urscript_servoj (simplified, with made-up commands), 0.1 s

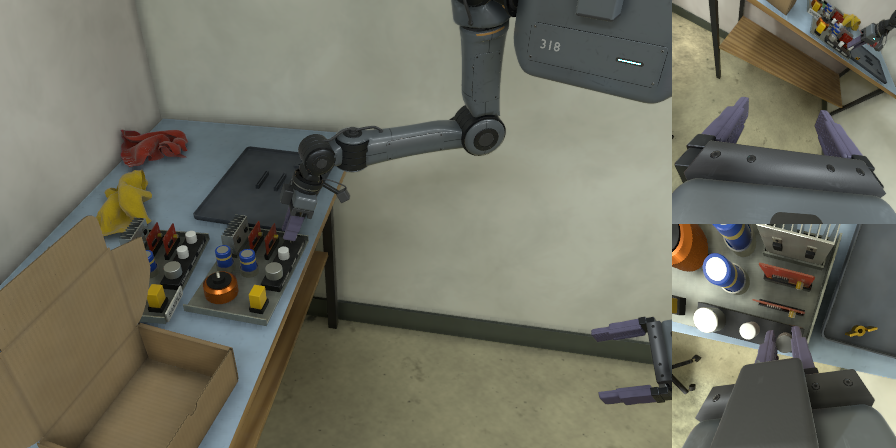R joints -11 -6 41 105 -7 -72 8, 332 -515 61, 27 -24 -93, -68 -74 0, 23. L joints 15 70 -58 107 -20 17 -125, 380 208 153, 29 -80 -52, -83 -48 29, 94. Torso joints 600. Base. Camera 1125 301 921, -61 -52 -60, -63 78 -4
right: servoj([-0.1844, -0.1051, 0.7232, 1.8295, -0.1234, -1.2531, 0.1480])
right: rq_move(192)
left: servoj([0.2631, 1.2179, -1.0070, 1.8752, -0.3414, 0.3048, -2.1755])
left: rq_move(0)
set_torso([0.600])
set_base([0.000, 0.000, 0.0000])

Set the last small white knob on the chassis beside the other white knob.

right: servoj([-0.1886, -0.1050, 0.7222, 1.8228, -0.1217, -1.2391, 0.1478])
right: rq_move(255)
set_base([0.000, 0.000, 0.0004])
